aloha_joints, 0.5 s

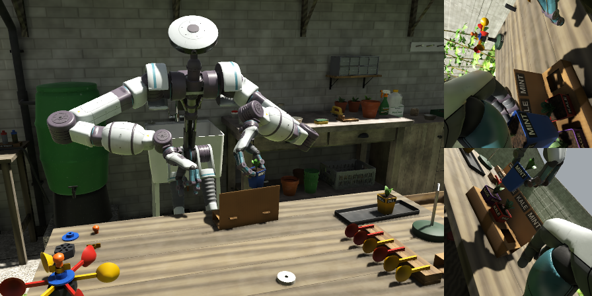R joints 78 62 -85 137 10 -56 51, 565 -125 916, 38 -5 -93, 74 62 27, 38, tips 21 18 153, 22 98 154, 8 54 93. L joints 67 42 -46 126 37 -82 -14, 678 127 1023, 47 36 -81, -49 87 10, 50, tips 22 -21 153, 30 -91 154, 6 -92 155. Torso joints 488. Base. Camera 1944 -346 1502, -93 25 -28, 26 97 -1
[1.164, 0.726, -0.797, 2.193, 0.638, -1.439, -0.239, 0.42, 0.022, -0.021, 0.153, 0.030, -0.091, 0.154, 0.006, -0.092, 0.155, 1.356, 1.090, -1.480, 2.394, 0.179, -0.972, 0.890, 0.32, 0.021, 0.018, 0.153, 0.022, 0.098, 0.154, 0.008, 0.054, 0.093, 0.488, 0.000, 0.000, 0.000]

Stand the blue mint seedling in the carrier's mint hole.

[1.235, 0.603, -0.875, 2.079, 0.798, -1.307, -0.518, 0.30, 0.022, -0.031, 0.152, 0.030, -0.085, 0.153, 0.006, -0.087, 0.154, 1.355, 1.090, -1.480, 2.394, 0.179, -0.971, 0.890, 0.31, 0.021, 0.019, 0.153, 0.021, 0.097, 0.154, 0.009, 0.054, 0.093, 0.488, 0.000, 0.000, 0.000]
